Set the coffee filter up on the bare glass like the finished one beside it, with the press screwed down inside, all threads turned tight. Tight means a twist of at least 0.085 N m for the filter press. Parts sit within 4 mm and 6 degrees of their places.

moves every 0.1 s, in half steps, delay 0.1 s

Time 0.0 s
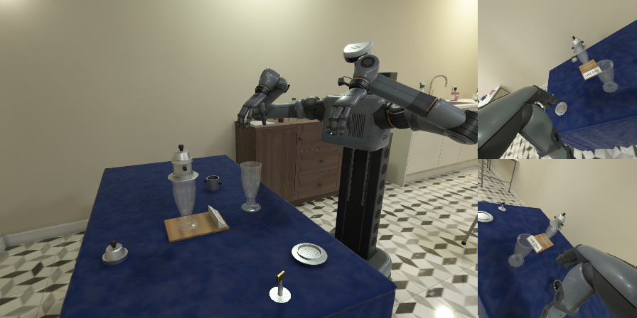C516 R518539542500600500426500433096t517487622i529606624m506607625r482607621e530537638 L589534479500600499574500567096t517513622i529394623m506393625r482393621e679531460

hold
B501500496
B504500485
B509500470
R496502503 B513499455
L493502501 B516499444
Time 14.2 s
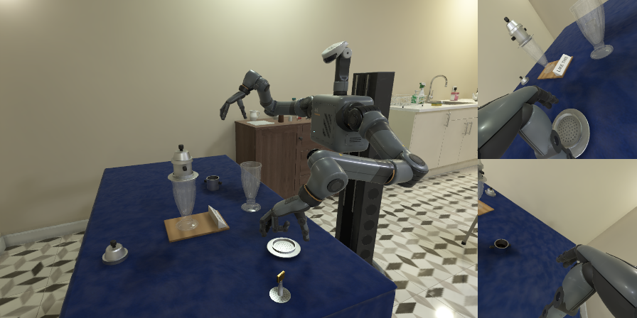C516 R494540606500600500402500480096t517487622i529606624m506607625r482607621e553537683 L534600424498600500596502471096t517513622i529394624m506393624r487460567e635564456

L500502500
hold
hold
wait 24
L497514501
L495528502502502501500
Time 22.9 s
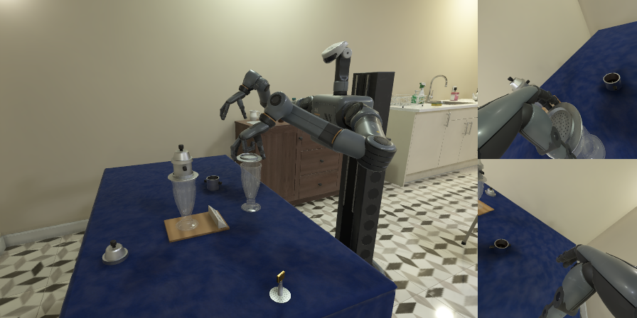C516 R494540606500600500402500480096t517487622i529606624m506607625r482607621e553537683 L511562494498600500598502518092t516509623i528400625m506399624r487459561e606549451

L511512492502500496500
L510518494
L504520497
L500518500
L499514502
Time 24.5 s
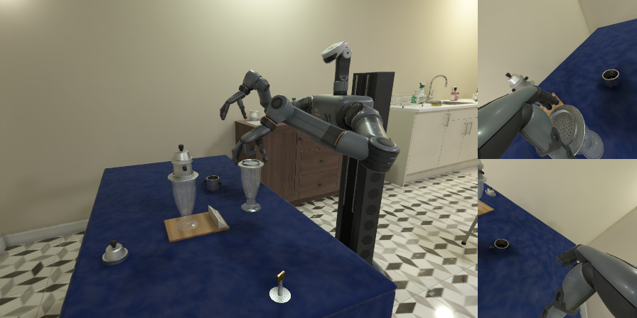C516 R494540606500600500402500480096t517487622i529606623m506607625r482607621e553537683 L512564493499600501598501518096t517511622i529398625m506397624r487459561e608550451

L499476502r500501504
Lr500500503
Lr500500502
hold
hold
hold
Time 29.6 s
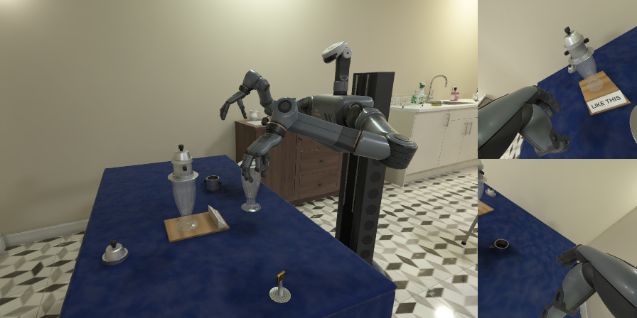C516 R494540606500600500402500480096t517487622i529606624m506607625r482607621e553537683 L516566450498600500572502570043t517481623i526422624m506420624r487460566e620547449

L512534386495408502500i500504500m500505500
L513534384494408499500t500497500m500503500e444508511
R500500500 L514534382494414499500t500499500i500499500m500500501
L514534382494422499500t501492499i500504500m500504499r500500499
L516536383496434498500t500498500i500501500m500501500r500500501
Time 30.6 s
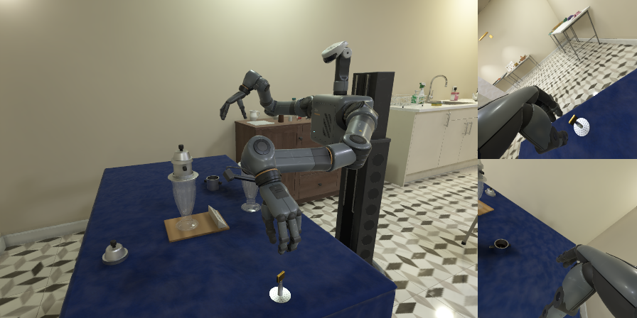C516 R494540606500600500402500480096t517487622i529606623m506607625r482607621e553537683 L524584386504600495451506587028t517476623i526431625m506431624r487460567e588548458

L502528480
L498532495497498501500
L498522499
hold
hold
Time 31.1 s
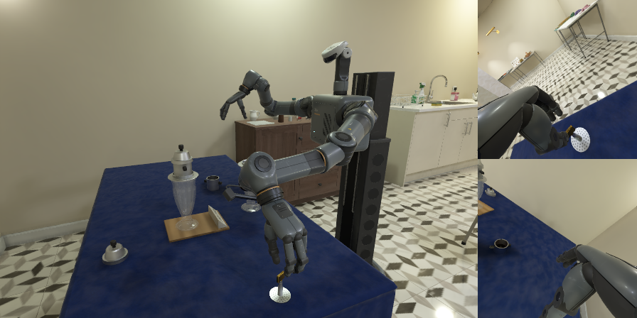C516 R494540606500600500402500480096t517487622i529606624m506607625r482607621e553537683 L525592379504600494447507584030t517477623i526430625m506430624r487460567e581548462

hold
hold
L496508503t500498500i500502500m500502500
L494518503t500497500
L494524503t501485497i499508498m500507498r500500498
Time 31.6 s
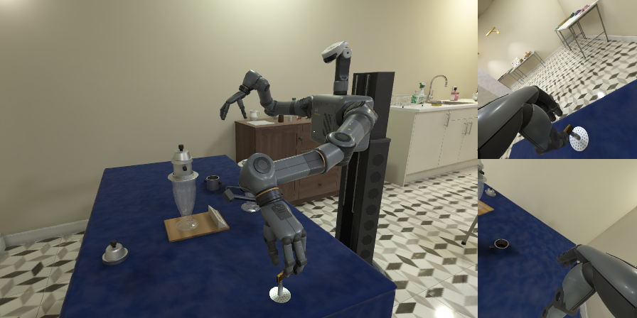C516 R494540606500600500402500480096t517487622i529606624m506607625r482607621e553537683 L525593380504600494447507584027t517475623i525432625m506431624r487460567e580548463

L496526503t499500500i500501500m500501500r500500499
L500526500t501490498i500506499m500506499r500500498
L501520498t499505502i500497501m500498501r500500501
L500512500
hold
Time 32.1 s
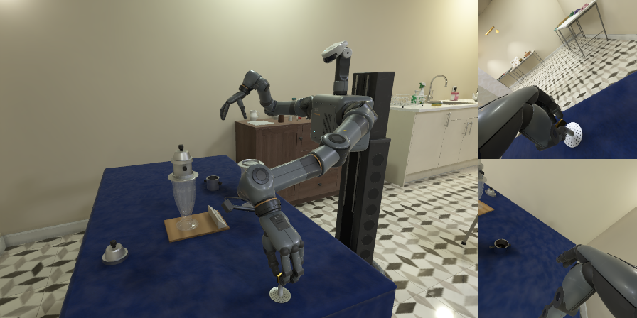C516 R494540606500600500402500480096t517487622i529606624m506607625r482607621e553537683 L524599380504600494447507584020t517471623i525434624m506434624r487460566e578550465

hold
L500498500
Lt500496500i500502500m500502500
Lt500494500i500505500m500504500
Lt500494500m500504500
Lt500495500i500505500m500504500
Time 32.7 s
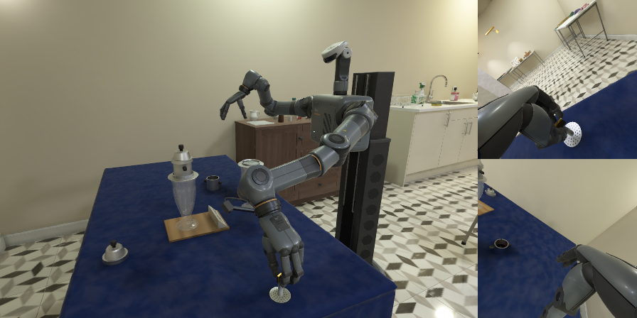C516 R494540606500600500402500480096t517487622i529606624m506607625r482607621e553537683 L524599380504600494447507584016t517469624i525436625m506436624r487460567e578550465

Lt500495500i500505500m500504500
Lt500495500i500505500m500504500
Lt500495500i500505500m500504500
Lt500494500i499505500m500505500
Lt500500499i500500499m500505500
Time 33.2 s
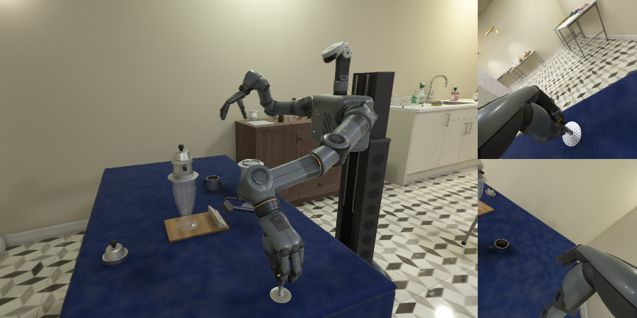C516 R494540606500600500402500480096t517487622i529606624m506607625r482607621e553537683 L524599380504600494447507584004t516463624i524442625m506442624r487460567e578550465

Li500500499m500505500
Lt502488496i499506498m500503498
Lt503473490i499514496m500508495r500500497
Lt506461481i498520492m500513491
Lt506461479i498522490m500517490r500500497
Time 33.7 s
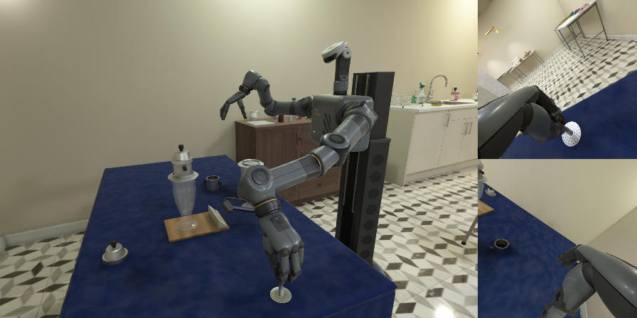C516 R494540606500600500402500480096t517487622i529606624m506607625r482607621e553537683 L524599380504600494447507584000t516460623i524443625m506444624r487460564e578550465

Lt507462479r500500497
Lr500500497
Lr500500497
Lr500500497
hold
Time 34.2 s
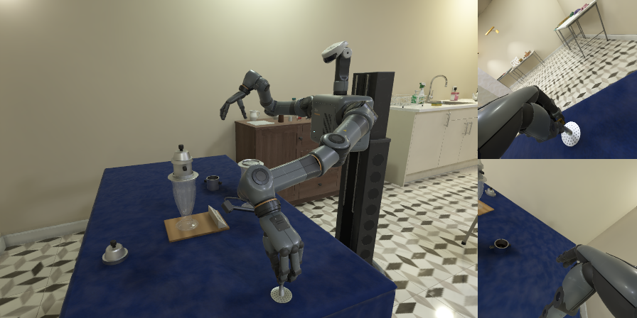C516 R494540606500600500402500480096t517487622i529606623m506607625r482607621e553537683 L524599380504600494447508584000t515459623i524443625m506444624r487460560e578550465

L500498500r500499498
L500486500
L498472504
L489466517m500518489r500499498
L476468535500502500500e514496487
L462468557500508500500
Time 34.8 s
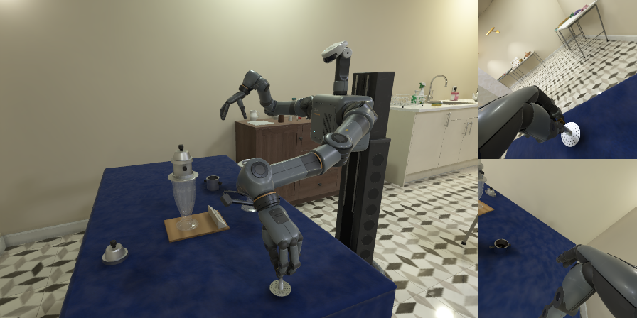C516 R494540606500600500402500480096t517487622i529606624m506607625r482607621e553537683 L523594381504600493447507584000t515459623i524443625m506444624r487458558e579549464

L454468575500514500500
L448468592499520502500
L445470602497528501500
L444474606497538501500
L447478610499546502500e521510491
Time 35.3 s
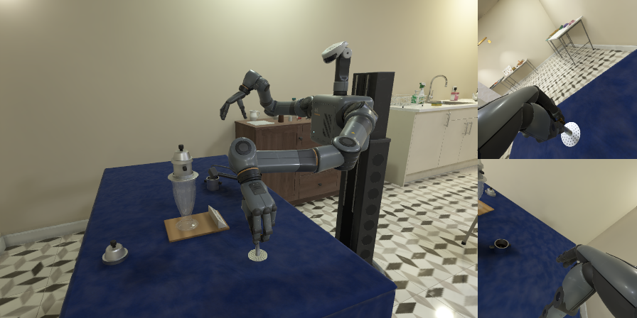C516 R494540606500600500402500480096t517487622i529606624m506607625r482607621e553537683 L510586403502600491461509592000t515459623i524443625m506444624r487458556e585552461

L450480614498554504500
L452484613496562503500
L456488615498568504500
L458490616497570505500e529506488
L459492617499568506500e524502490
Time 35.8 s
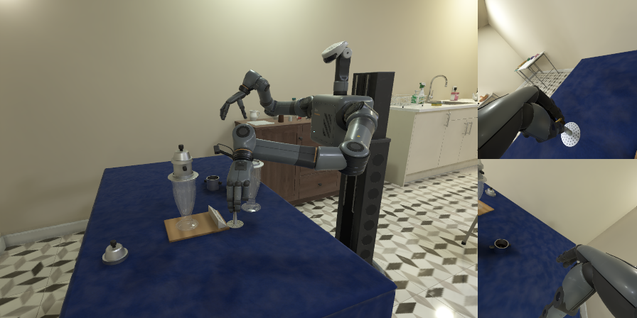C516 R494540606500600500402500480096t517487622i529606624m506607625r482607621e553537683 L495580437493599488519513597000t515459623i524443625m506444624r487458556e594555458

L461494618499566506500e514504496
L463494619499560506500e504508502
L465496620502552505500e491510509
L466498621502544505500e478512515
L469498620500534504500e467514523
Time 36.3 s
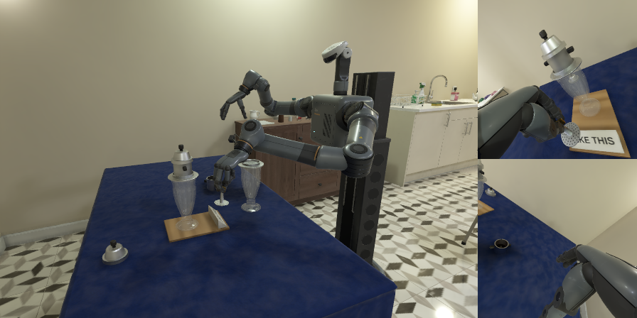C516 R494540606500600500402500480096t517487622i529606624m506607625r482607621e553537683 L486579466483598493564517575000t515459623i524443625m506444624r487458556e594557458

L473498617501526503500e459516530
L474498615502520501500t509463479i498523489r500499500e451512535
L476500615e445510543
L478500616
L479500618
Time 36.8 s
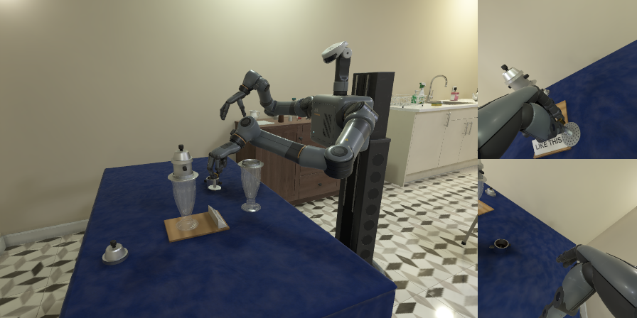C516 R494540606500600500402500480096t517487622i529606624m506607625r482607621e553537683 L478579498480598497578518559000t516459623i524443625m506444624r486457556e582560467

L480498621
L482498622e442500573
L483500618501502503500e447494573
L486500602e458494566
L491502579e468494555
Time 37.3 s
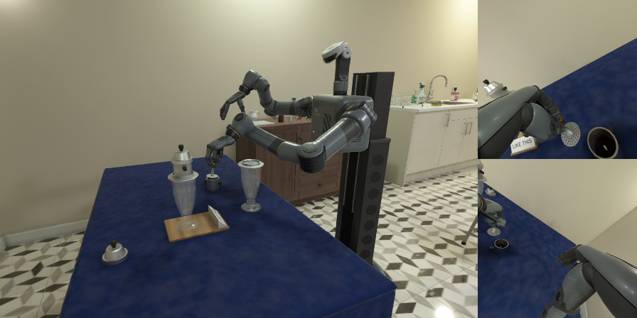C516 R494540606500600500402500480096t517487622i529606624m506607625r482607621e553537683 L472579531479598497578518559000t516459623i524443625m506444624r486457556e565561486

L494510549
L497516521
L500512504
hold
hold
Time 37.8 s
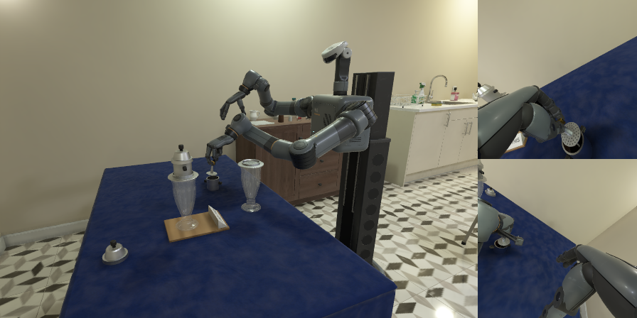C516 R494540606500600500402500480096t517487622i529606624m506607625r482607621e553537683 L470581543479598497578518559000t516459623i524443625m506444624r486457556e561561495

hold
L505508496504498502500
L509516491505498503500
L507520490
L503518495
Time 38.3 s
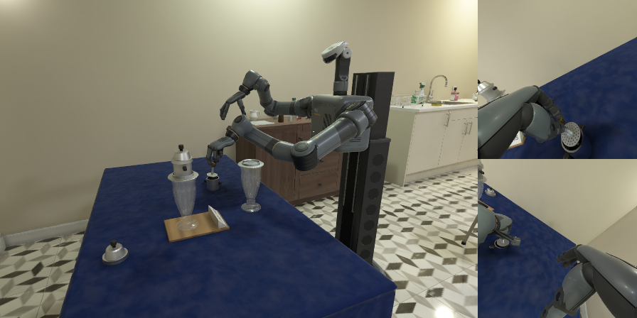C516 R494540606500600500402500480096t517487622i529606623m506607625r482607621e553537683 L472584542478598499578518560000t516459623i524443625m506444624r486457556e563564493

L500518500500500496500
L496516503500500491500
L492516502499500486500
L490520501497500480500
L491524500497500485500
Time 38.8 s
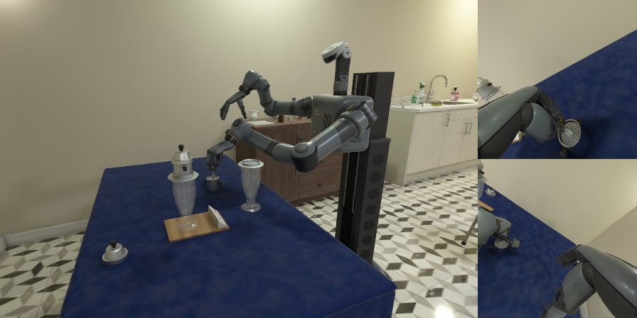C516 R494540606500600500402500480096t517487622i529606624m506607625r482607621e553537683 L471589542486599499579512560000t516459623i524443625m506444624r486457556e561563496

L496524500
L500522500
L502518501
L502510501
L500504500t507463480
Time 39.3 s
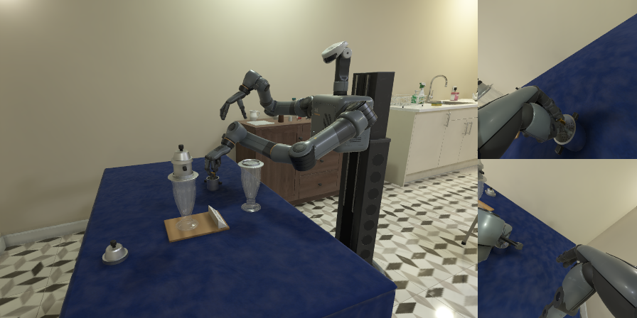C516 R494540606500600500402500480096t517487622i529606624m506607625r482607621e553537683 L470595542491600498580508560000t516459623i524443625m506444624r486457556e561564497

hold
hold
L500506500501506498500
L500508500502516496500
L501510498502542496500e516496458
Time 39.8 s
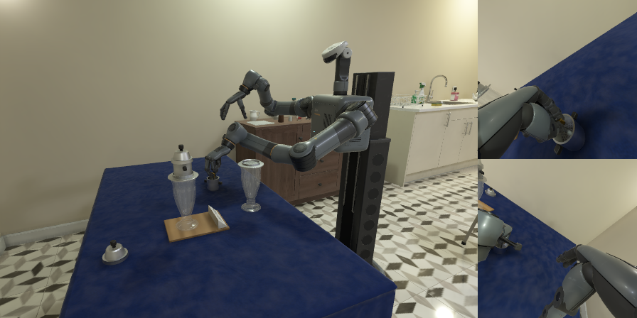C516 R494540606500600500402500480096t517487622i529606623m506607625r482607621e553537683 L470595542491600499582508557000t516459623i524443625m506444624r486457556e561564497

L499510497501570498500e526492435
L499510497501586498500e531490430
L499510497501592498500e527484437
L499510497500584500500e520478451
L498508499502566501500
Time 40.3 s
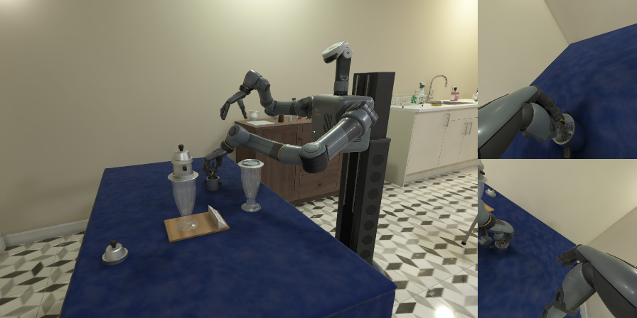C516 R494539606500600500402500480096t517487622i529606624m506607625r482607621e553537683 L470595542494600504599507485000t516460623i524444625m506444624r486457556e568560480

L498500499
L500494500501496498500
L499492502501460498500
L501494503500434500500
L501496503497416501500
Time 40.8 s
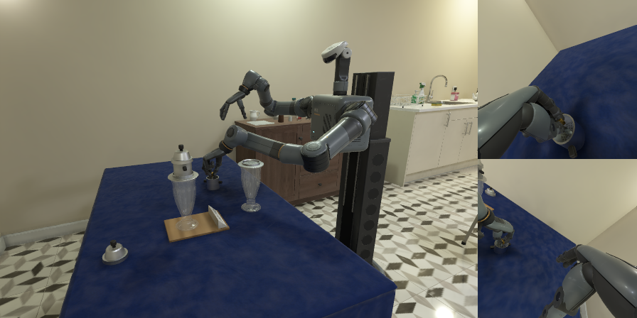C516 R494540606500600500402500480096t517487622i529606623m506607625r482607621e553537683 L470594542494600505599506491000t516460624i524443625m506444624r486457556e568559480

L499498502497408501500e467512564
L498498504499406502500
L499498502497404501500
L500496500498404499500
L500496500498408499500e464474599
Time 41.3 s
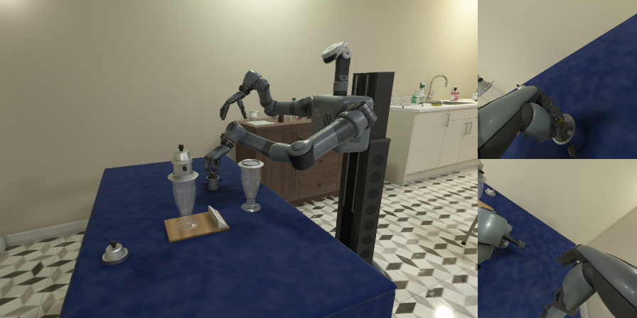C516 R494540606500600500402500480096t517487622i529606624m506607625r482607621e553537683 L470594542493600498565506576000t516460624i524443625m506444624r486457556e558563504

L502498501497420501500
L500500500497436501500
L500508500498470499500
L500512500500508500500
L501510498500550500500e514518432
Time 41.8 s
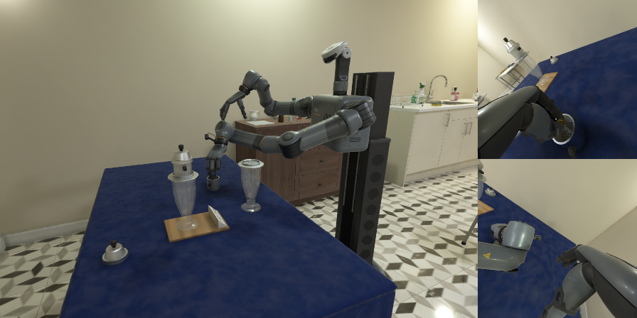C516 R494540606500600500402500480096t517487622i529606624m506607625r482607621e553537683 L470595542495600494526507596000t516460623i524443625m506444624r486457556e554558519

L501510498500584500500e524522393
L501508498501606498500e535518378
L501510498501616498500t509463480e544508378
L502510501501618498500e547496389
L502510501501618498500e544486406
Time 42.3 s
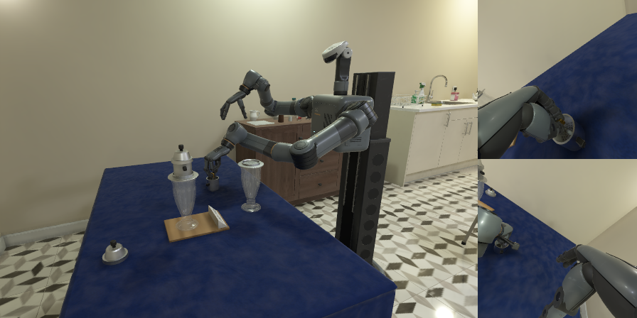C516 R494539606500600500402500479096t517487622i529606624m506607625r482607621e553537683 L470595542492600501594507533000t516460624i524443625m506444624r486457556e564561488

L502510501503614499500e534476425
L502510501503610499500e522468446
L502510501503602499500
L502510501501592498500
L502510501501588498500
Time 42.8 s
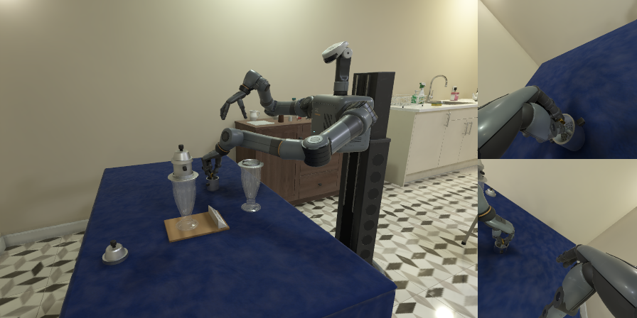C516 R494539605500600500402500479096t517487622i529606624m506607625r482607621e552537683 L470595541497600506585506447000t516460624i524443625m506444624r486457556e568553477

L500512500501590498500
L501512503501590498500
L503512504503584499500
L503512504503572499500
L504510505500560500500
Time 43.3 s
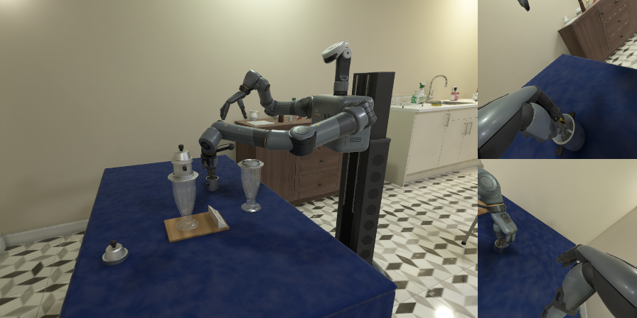C516 R494539606500600500402500480096t517487622i529606624m506607625r482607621e553537683 L470595541503600508522507403000t516460624i524443625m506444623r486457556e557547490

L504504505500534500500
L504496500500502500500
L501494498500468500500
L500494496500442500500
R502498496 L502496496500428500500
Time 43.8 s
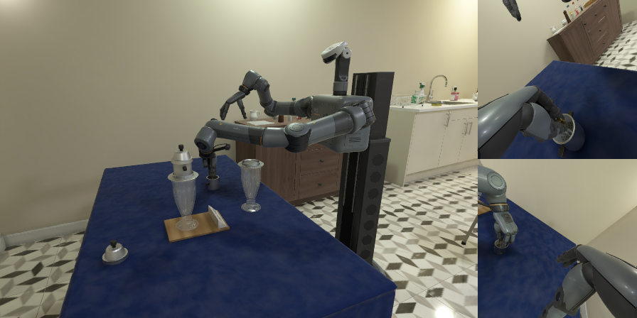C516 R494540606500600500402500480096t517487622i529606624m506607625r482607621e553537683 L470594542503600507518507402000t517460624i524443625m506444624r486457556e554545495

L502498501499420502500e549508418
R501500503 L502500505499418502500e543506437
L503500506502416501500e539538466
L503498504502414501500
L501498503502410501500e516542504
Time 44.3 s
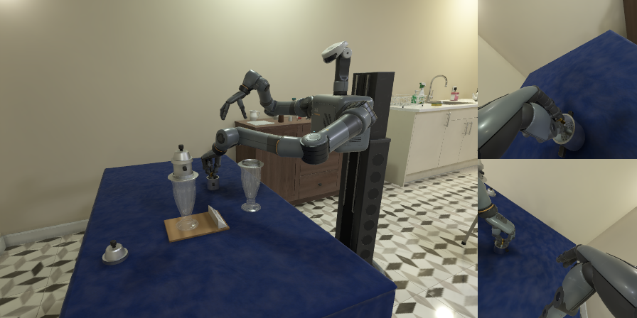C516 R494539606500600500402500479096t517487622i529606624m506607625r482607621e553537683 L471594542497600506586506449000t517460624i524443625m506444623r486457556e568554477

L499498502499400502500
L499500502498390499500
L497498501497384501500
L497500501497382501500e457512593
L499500502497382501500e450492605
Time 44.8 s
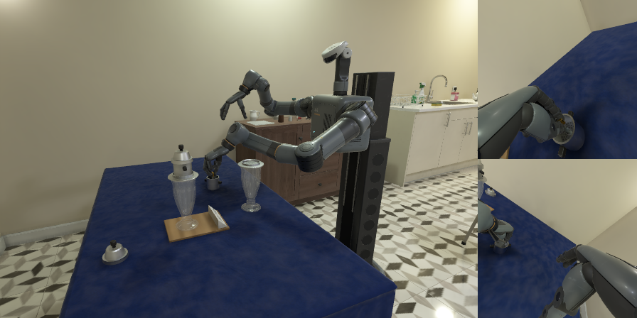C516 R494540606500600500402500480096t517487622i529606624m506607625r482607621e553537683 L470594542492600501588506547000t517460624i524443625m506444623r486457556e562562492

L500498500497384501500
L500496500496396498500
L502498501496414498500
L504506500496454498500
L505514498498496499500
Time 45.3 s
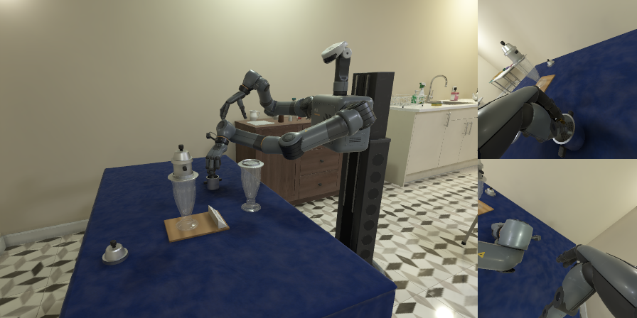C516 R494540606500600500402500480096t517487622i529606624m506607625r482607621e553537683 L470595542494600494526507596000t517460624i524443625m506444623r486457556e554558519

L502512496501540498500
L501508498501578498500t507463480i498524488m500517490
L501508498501602498500
L501508498501612498500e541508379
L503508499501616498500e543494387
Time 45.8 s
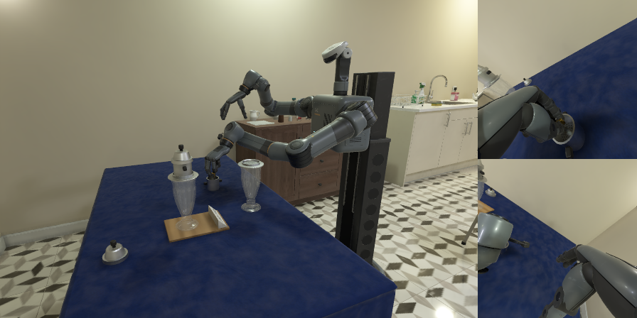C516 R494539606500600500402500479096t517487622i529606624m506607625r482607621e553537683 L470595542492600499576507565000t516460624i524444625m506444623r486457556e559563502

L503510499501618498500e544486403
L503510499501614498500
L503510499501610498500
L501510498500602500500
L501510498503594499500
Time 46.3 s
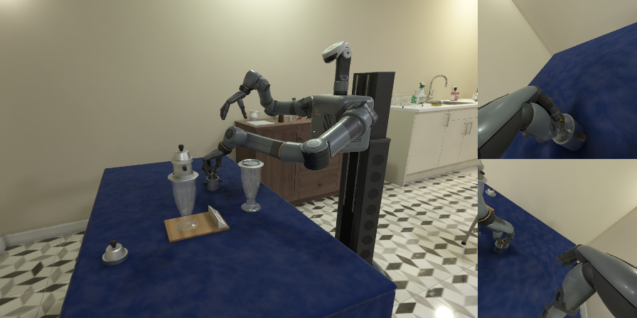C516 R494539606500600500402500479096t517487622i529606624m506607625r482607621e553537683 L470595542495600506590507457000t516460624i524444625m506444623r486457556e568555477

L501510498501588498500
L501510498501588498500
L500510500501590498500
L502510501501586498500
L502510501501574498500
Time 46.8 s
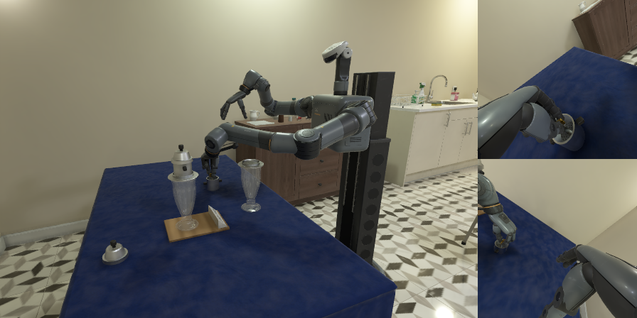C516 R494539606500600500402500480096t517487622i529606624m506607625r482607621e553537683 L470595542501600507530507405000t516460624i524444625m506444623r486457556e558548488

L503510504501562498500
L505510503501544498500
hold
hold
L503510499500502500500
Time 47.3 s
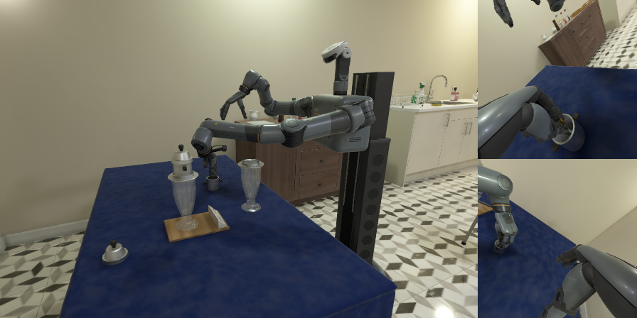C516 R494540606500600500402500480096t517487622i529606624m506607625r482607621e553537683 L470595542504600507499507400000t516460624i524444625m506444623r486457556e551542503

hold
hold
L503504499499496497500
L503494499501488498500
L501492498500470500500
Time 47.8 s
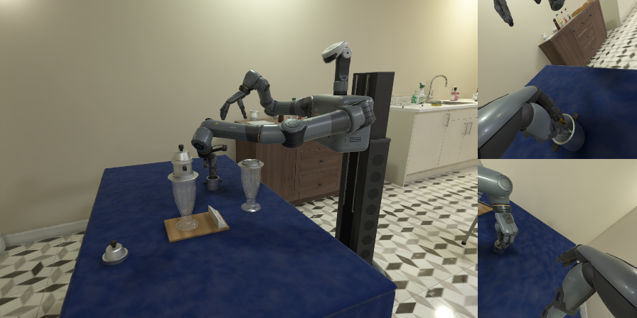C516 R494540606500600500402500480096t517487622i529606624m506607625r482607621e553537683 L470595542504600507503507400000t516460624i524444625m506444624r486457556e552544500

L498492499500446500500
L501496498500430500500
L503498499501422503500e549514415
L504500502501418503500
L503500504502416501500e538528459
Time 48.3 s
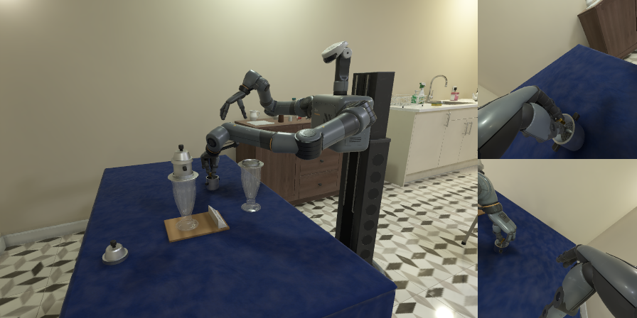C516 R494539606500600500402500479096t517487622i529606623m506607625r482607621e553537683 L470594541500600507557506418000t516460624i524444625m506444624r486457556e562549482

L502498505502414501500
L500498504502410501500
L499498502500404500500
L499500502500392500500
L497500501499384502500
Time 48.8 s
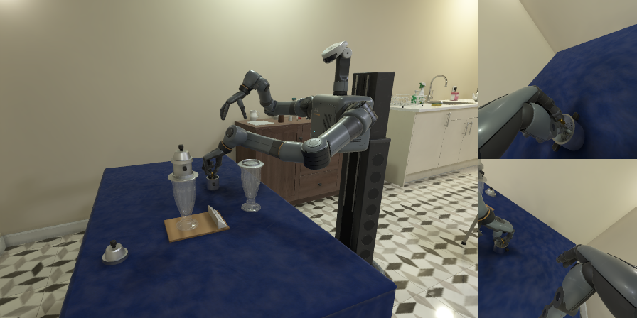C516 R494539606500600500402500480096t517487622i529606624m506607625r482607621e553537683 L470594542495600505599506490000t516460624i524444625m506444624r486457556e568556478

L497500501497382501500
L497500501496382498500e450496605
L500498500496382498500
L500496500496392500500
L502498501496410498500
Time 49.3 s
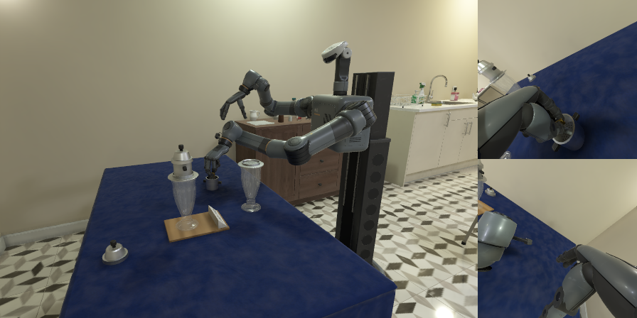C516 R494540606500600500402500480096t517487622i529606624m506607625r482607621e553537683 L469594541493600496546507588000t516460624i524444625m506444624r486457556e555559509

L504504500498444499500
L504514500498486499500
L503514499498532499500m500516491
L503510499501572498500
L503510499501598498500
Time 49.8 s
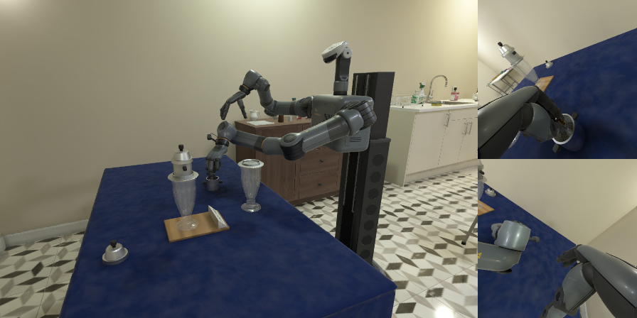C516 R494539606500600500402500480096t517487622i529606623m506607625r482607621e553537683 L469595541493600495541508591000t516460624i524444625m506444624r486457556e555559515

L503510499499612497500e540510376
L502510501499618497500e543494382
L502508501501620498500
L504508502501616498500
L504508500501608498500
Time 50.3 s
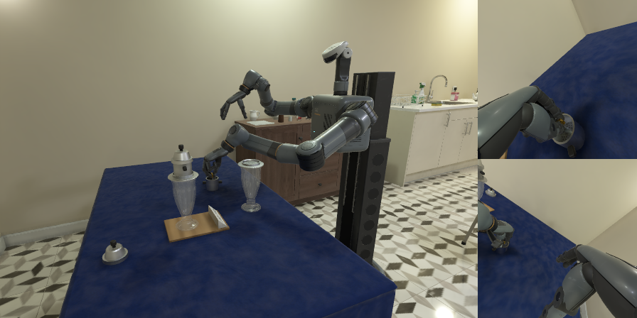C516 R494539605500600500402500479096t517487622i529606623m506607625r482607621e553537683 L470595541493600503600507499000t516460624i524444625m506444624r486457556e567559481

L504508500501602498500
L503508499501594498500
L501508498501588498500
L501508498501588498500
L500508500501590498500
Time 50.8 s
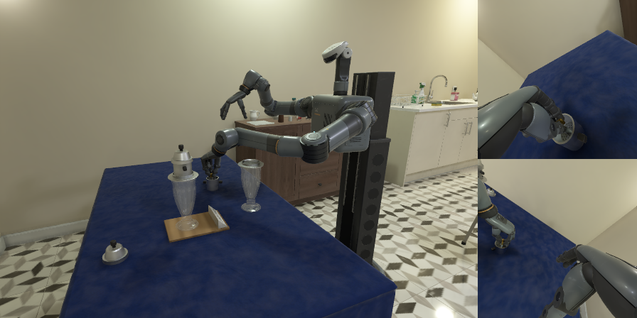C516 R494539606500600500402500480096t517487622i529606623m506607625r482607621e553537683 L470595542498600507569506428000t516460624i524444625m506444624r486457556e566551477

L500508500501590498500
L502508501503578499500
L503508504501566498500
L504504505501548498500
L504496505501518498500
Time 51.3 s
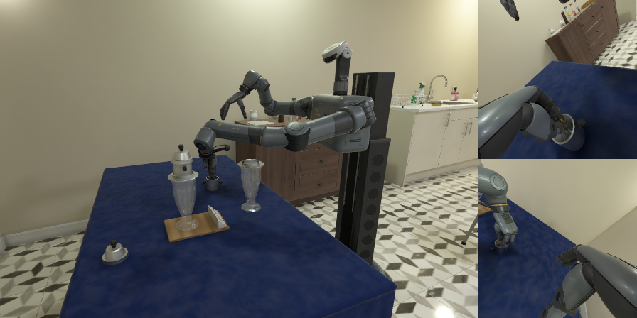C516 R494539606500600500402500480096t517487622i529606624m506607625r482607621e553537683 L470595542504600507506507400000t516460624i524444625m506444624r486457556e553545497

L502490501500486500500
L501490498499456502500
L502494496500436500500
L501498498502426501500e547514414
L499500502502420501500
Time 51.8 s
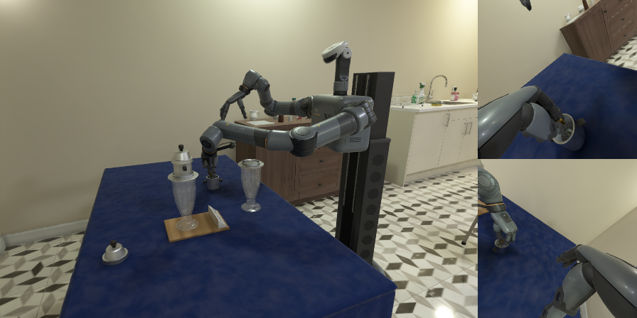C516 R494539605500600500402500480096t517487622i529606624m506607625r482607621e553537683 L470594541501600507544506410000t516460624i524444625m506444624r486457556e560548484

L503500504500416500500e541520449
L504498505502416501500e534534471
L503496504502414501500
L499500502500410500500
L498502504500400500500
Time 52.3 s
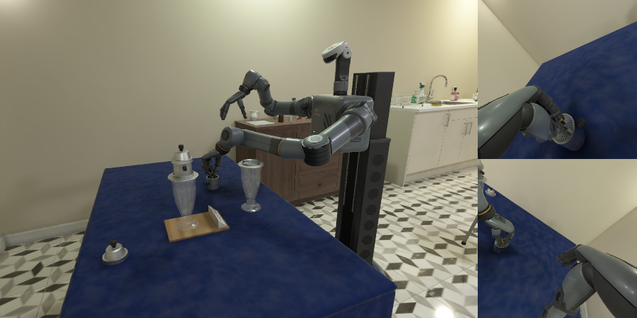C516 R494539606500600500402500480096t517487622i529606624m506607625r482607621e553537683 L470594542496600506595506471000t516460624i524444625m506444624r486457556e568555477

L499500502499388502500
L498500499497382501500
L496500498497382501500
L497498501498382499500e453500616
L499498502496386498500
